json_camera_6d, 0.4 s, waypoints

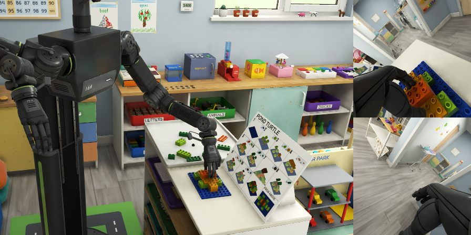R -363 63 1034, -6 91 40, 63 34 -70, 81, tips 13 -10 103, 18 89 104, 3 90 105, -11 90 102, -24 88 86. L 134 232 1637, -5 92 39, -26 -39 88, 46, tips 13 -10 105, 19 -68 105, 6 -69 105, -8 -34 54, -18 -34 48. Base. Camera 910, 5 -92 -40
{"right": {"position": [-0.363, 0.063, 1.034], "rotation": [0.777, -0.213, 0.592, 0.627, 0.345, -0.699], "gripper": 0.081, "thumb": [0.013, -0.010, 0.103], "index": [0.018, 0.089, 0.104], "middle": [0.003, 0.090, 0.105], "ring": [-0.011, 0.090, 0.102], "little": [-0.024, 0.088, 0.086]}, "left": {"position": [0.134, 0.232, 1.637], "rotation": [-0.965, 0.057, -0.256, -0.258, -0.389, 0.884], "gripper": 0.046, "thumb": [0.013, -0.010, 0.105], "index": [0.019, -0.068, 0.105], "middle": [0.006, -0.069, 0.105], "ring": [-0.008, -0.034, 0.054], "little": [-0.018, -0.034, 0.048]}, "base": [0.000, 0.000, 0.000]}

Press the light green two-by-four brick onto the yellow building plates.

{"right": {"position": [-0.363, 0.063, 1.034], "rotation": [0.777, -0.212, 0.592, 0.627, 0.345, -0.699], "gripper": 0.081, "thumb": [0.013, -0.010, 0.103], "index": [0.018, 0.089, 0.104], "middle": [0.003, 0.090, 0.105], "ring": [-0.011, 0.090, 0.102], "little": [-0.024, 0.088, 0.086]}, "left": {"position": [0.136, 0.209, 1.631], "rotation": [-0.972, 0.037, -0.232, -0.228, -0.388, 0.893], "gripper": 0.046, "thumb": [0.013, -0.010, 0.105], "index": [0.019, -0.068, 0.105], "middle": [0.006, -0.069, 0.105], "ring": [-0.008, -0.034, 0.055], "little": [-0.018, -0.033, 0.050]}, "base": [0.000, 0.000, 0.000]}
